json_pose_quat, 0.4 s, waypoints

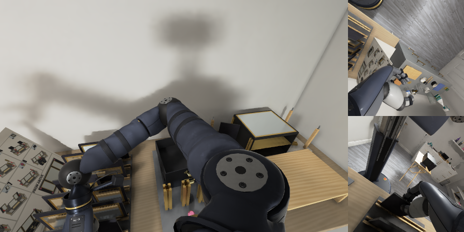R 352 -84 134, 0 0 -100, -66 75 0, 0, tips 15 39 125, 23 55 125, 6 55 126, -10 40 60, -21 39 54. L 659 197 415, 89 44 -14, 12 6 99, 36, tips 15 -21 124, 24 -73 125, 7 -72 125, -10 -40 66, -21 -39 59. Base. Head -60 36. Camera 95 -75 686, 41 -70 -59, -86 -51 0
{"right": {"position": [0.352, -0.084, 0.134], "rotation": [0.000, -0.353, 0.936, 0.000], "gripper": 0.000, "thumb": [0.015, 0.039, 0.125], "index": [0.023, 0.055, 0.125], "middle": [0.006, 0.055, 0.126], "ring": [-0.010, 0.040, 0.060], "little": [-0.021, 0.039, 0.054]}, "left": {"position": [0.659, 0.197, 0.415], "rotation": [0.348, 0.398, 0.640, 0.557], "gripper": 0.036, "thumb": [0.015, -0.021, 0.124], "index": [0.024, -0.073, 0.125], "middle": [0.007, -0.072, 0.125], "ring": [-0.010, -0.040, 0.066], "little": [-0.021, -0.039, 0.059]}, "base": [0.000, 0.000, 0.000], "head": [-1.039, 0.629]}

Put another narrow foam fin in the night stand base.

{"right": {"position": [0.353, -0.084, 0.197], "thumb": [0.015, 0.049, 0.122], "index": [0.023, 0.051, 0.124], "middle": [0.005, 0.048, 0.123], "ring": [-0.010, 0.041, 0.056], "little": [-0.021, 0.040, 0.052]}, "left": {"position": [0.660, 0.197, 0.415], "little": [-0.022, -0.039, 0.058]}}
